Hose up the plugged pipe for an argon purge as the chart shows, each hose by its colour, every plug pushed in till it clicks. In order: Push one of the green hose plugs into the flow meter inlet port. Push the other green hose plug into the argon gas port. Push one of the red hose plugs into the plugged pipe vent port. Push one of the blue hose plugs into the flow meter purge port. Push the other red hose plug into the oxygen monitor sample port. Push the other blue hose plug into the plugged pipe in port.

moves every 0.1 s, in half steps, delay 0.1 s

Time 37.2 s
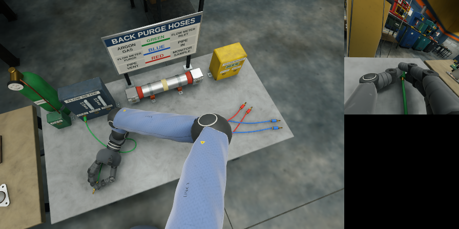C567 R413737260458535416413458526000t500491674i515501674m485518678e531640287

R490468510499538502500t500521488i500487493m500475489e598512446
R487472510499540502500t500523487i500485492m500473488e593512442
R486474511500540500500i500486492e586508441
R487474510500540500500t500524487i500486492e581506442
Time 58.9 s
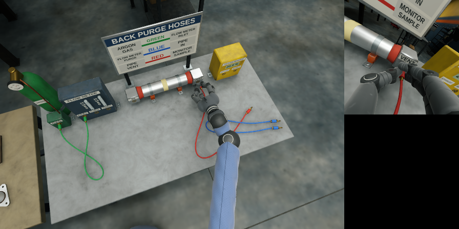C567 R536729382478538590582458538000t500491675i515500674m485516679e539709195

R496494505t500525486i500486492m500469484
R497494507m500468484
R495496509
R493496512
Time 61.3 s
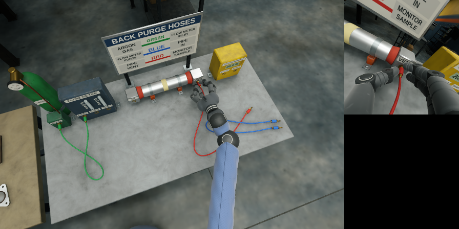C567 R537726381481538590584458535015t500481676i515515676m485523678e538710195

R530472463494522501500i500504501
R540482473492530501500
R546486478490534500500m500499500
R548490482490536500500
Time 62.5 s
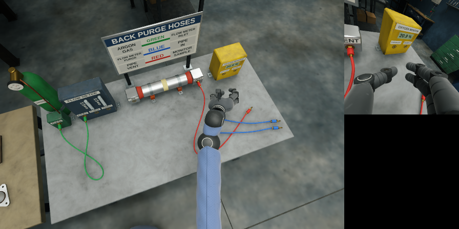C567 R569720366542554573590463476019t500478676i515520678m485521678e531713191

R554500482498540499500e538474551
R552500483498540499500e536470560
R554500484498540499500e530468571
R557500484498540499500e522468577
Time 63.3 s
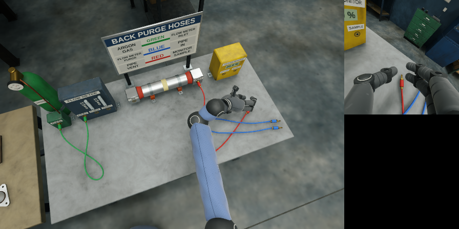C567 R595722359575553539562462431019t500478676i515520678m485521678e542702214

R555498486499540492500e428486591
R554502484499538489500e412488593
R551504485500538487500e412480593
R551508482502538488500e420468595
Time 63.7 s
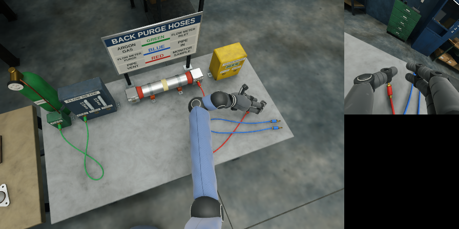C567 R608723355586548516538460417019t500478676i515520678m485521678e530699231

R549514481500538487500e429456600
R550518479500538487500e444442604
R547524477499534489500e458430605
R543528476498532490500e476414606
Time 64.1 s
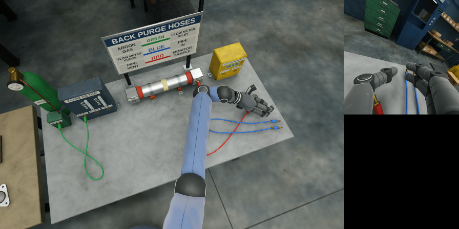C567 R620728351591541491510458410019t500478676i515520678m485521678e515691250

R533530475499528492500e494404603
R528526479499522492500e516392598
R522518482499516494500e537382594
R511512486500512497500e543378581
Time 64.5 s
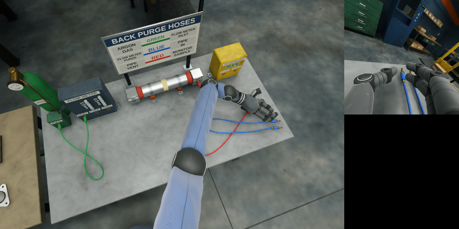C567 R628735346590534473490457410019t500478676i515520678m485521678e513674270

R502504488e536414555
Re523456526
hold
hold
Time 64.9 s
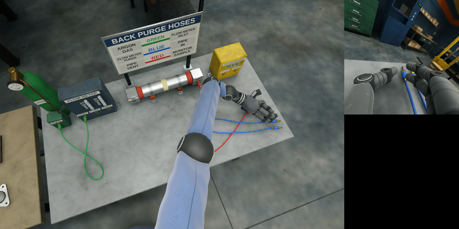C567 R628737346589533470486457411019t500478676i515520678m485521678e517660280

hold
R501490486
R502490481
R502490478
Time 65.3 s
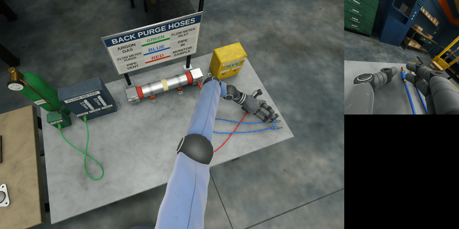C567 R629737345589534470486457411019t500478676i515520678m485521678e517661279

R504492480500500500500
R505492481
R504492483
R504494483
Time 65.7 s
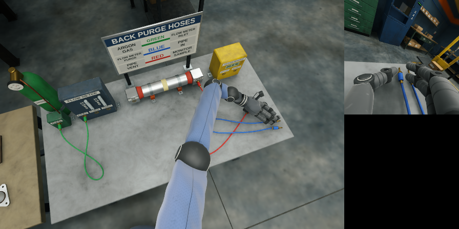C567 R630737342589534470486457411019t500478676i515520678m485521678e516668274

R505496484
R504500488500496500500
R500504490500488500500
R498506490500480500500
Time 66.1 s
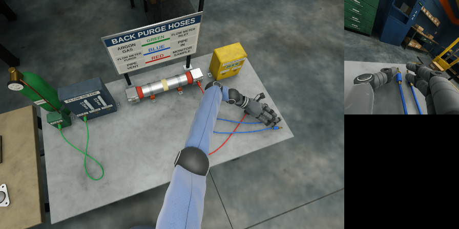C567 R632738341590534472488457410019t500478676i515520678m485521678e515673270

R496502492501472498500e477584414
R498500490501468498500e474584405
R498502490501466498500
R499504492500470497500
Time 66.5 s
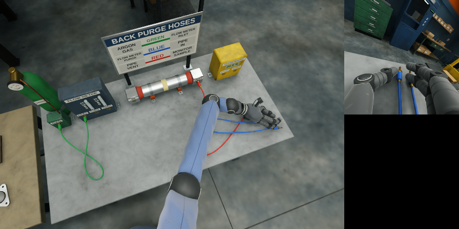C567 R631739340593535491507458410019t500478676i515520678m485521678e509692251

R499506494500480497500
R498506496500490500500
R498502499500494500500
hold
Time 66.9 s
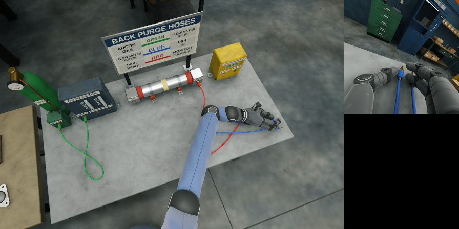C567 R631741340594535503519457412019t500478676i515520678m485521678e509702236

hold
hold
hold
R500494497
hold
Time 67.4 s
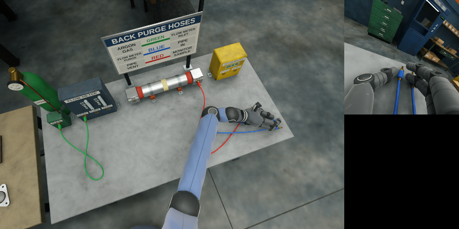C567 R631741340594534504519457412019t500478676i515520678m485521678e509702235

R500494497
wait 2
R500502497t500502500i500498500m500497499
R500506497t500504500i500496500m500494499
R500504497t500504500m500495500
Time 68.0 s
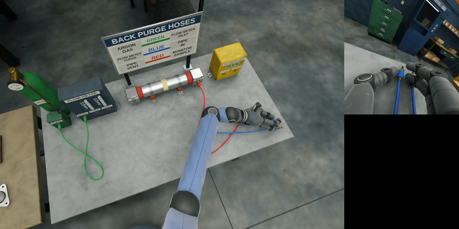C567 R631741340594534504519457412017t500480676i515519678m485519678e509702235

R498504496t500504500i500496500m500496500
R498504496t500503500i500496500m500496500
Rt500503501i500496500m500499500
Rt500498501i500496500
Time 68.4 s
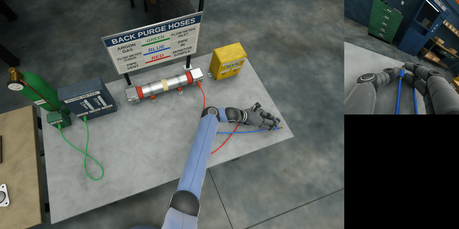C567 R631742340594534504519458412007t500485676i515515678m485516678e509702235

Ri500496500
Ri500496500m500499499
Ri500496500
Rt500500501i500501500
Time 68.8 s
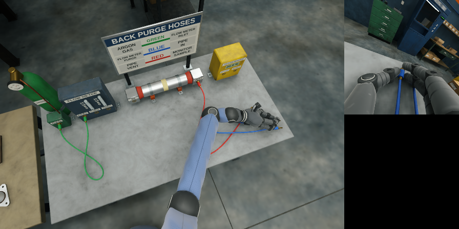C567 R631742340594534504519458412005t500485676i515510678m485516678e509702235

Rt500505498i500497498m500494498
Rt500510496i500494497m500490497
Rt500513494i500491496m500487495
Rt500511495
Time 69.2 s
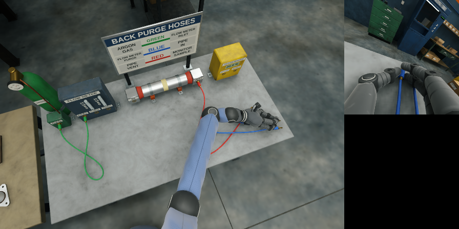C567 R631742340594534504519458412001t500488675i515506676m485516678e509702235

Rm500486495
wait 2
R499498494t500517491i500492496m500480492
R499496494t500525486i500485492m500474488
R499488494t500526486m500473488
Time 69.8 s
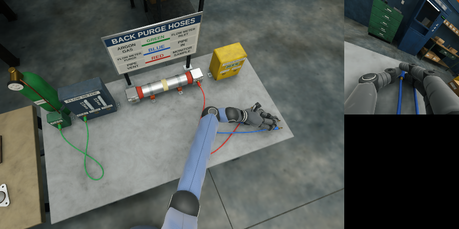C567 R631742340594535504519458412000t500489675i515502674m485516678e509702235

R498478496t500524487m500473487
R494460501t500522488i500489494m500474488
R487446503501498498500t500516492i500493497m500477491
R474436510503494500500t500511495i500497499m500482493
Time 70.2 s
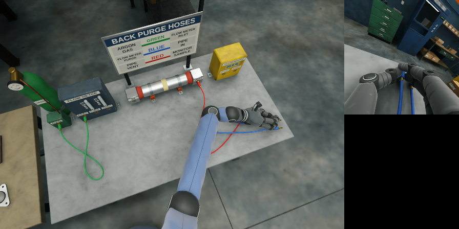C567 R631738340594534504519457412000t500491674i515500673m485516678e509703235

R459430516502490501500t500507497i500499500m500485494
R447424521503488500500t500508497e488508490
R440422526503486500500t500510495i500497498m500483493
R439422528503484500500t500514493i500495497m500481492
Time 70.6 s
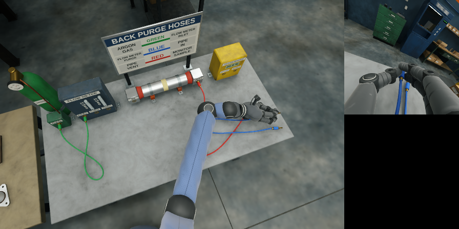C567 R622723344593535511526459413000t500489675i515501674m485516678e505705232

R438422529504484501500t500517492i500492496m500479491
R437422526504484501500t500519490i500490495m500476489
R437420526503484500500i500491496e487500503
R437422526503484500500e491498505
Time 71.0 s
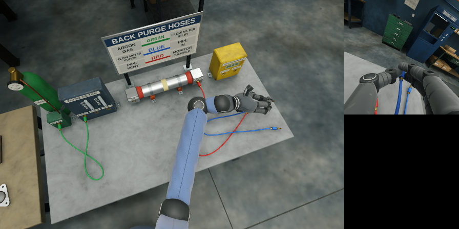C567 R608706351590536524537461416000t500490675i515500674m485516678e500707230

R438422529504484501500t500521488i500489494m500474487e486496511
R438420529504484501500t500524486i500487492m500472486e483494515
R436420528504484501500t500522488i500489494m500473487
R434424524504482501500t500517492i500492497m500477490
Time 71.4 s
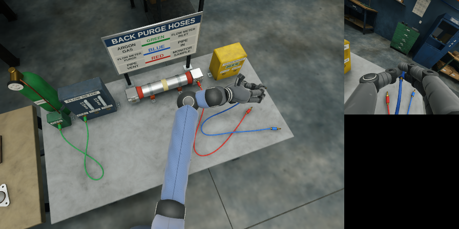C567 R594690358586535536548464420000t500491674i515499673m485516678e496706231

R428428522504480501500t500516492i500493497
R422436519503480503500t500511495i500497498m500481492e479498506
R415444516503478503500t500514493i500495497m500479491e479502501
R410454509505476504500t500518492i500492496m500477490e477508487
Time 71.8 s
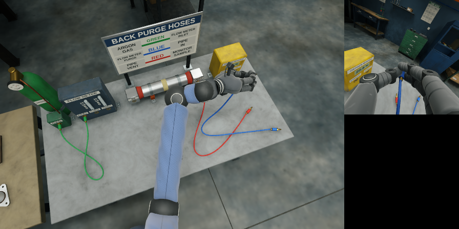C567 R578675364580536549560467427000t500490675i515500674m485516678e490706233

R405466503505474504500t500521489i500490494m500474488e475512477
R402478497505474504500t500523487i500488493m500472486e476516465
R400488496505474504500t500524486i500487492m500470485e478520457
R399500491503472505500i500487493e483522448
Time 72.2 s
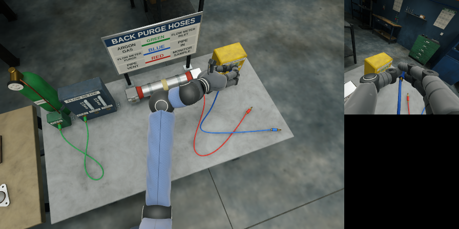C567 R557667366568536564573471439000t500491675i515499673m485516678e484708228

R400508486503472505500t500524487e487526440
R399512485503472505500e490526436
R402514485503474505500e495524434
R400514483503472505500e497522433
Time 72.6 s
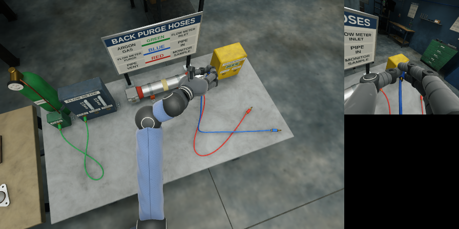C567 R534669365552537577585475454000t500491674i515499673m485516678e479713216

R402512485505472507500e500520433
R400514486505472507500e502518434
R399514485503472505500e505516434
R400514483503472505500e505514437
